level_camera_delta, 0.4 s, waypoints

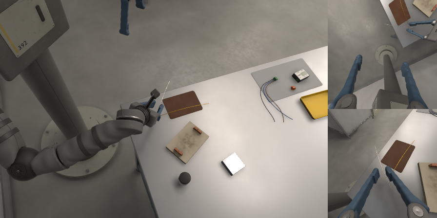R 32 871 480, 35 70 62, 87 0 -49, 20. L -64 616 684, 0 100 0, -34 0 -94, 124. Camera 926, 6 88 47, 100 -7 0

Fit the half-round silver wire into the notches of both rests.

R547507638500486500500 L500500500
